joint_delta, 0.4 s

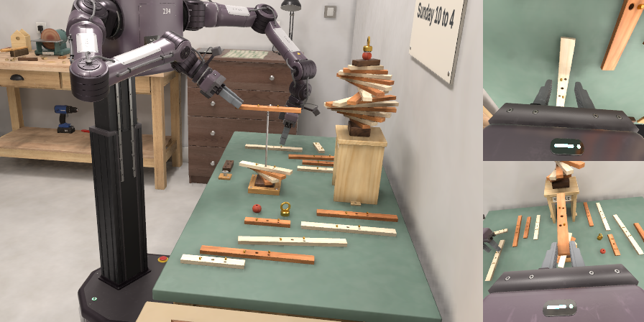R joints 59 38 -73 132 -55 -62 -62, 446 25 273, 70 40 -59, 49 -87 0, 23. L joints 86 67 -122 86 -65 12 -42, 372 422 44, -23 -13 -97, 50 -87 0, 44. Torso joints 825. Base. Camera 1338 -1156 627, -56 75 -34, 80 60 2

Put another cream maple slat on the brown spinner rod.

R522537392491702499371478 L459470497459537509490500 B500500500
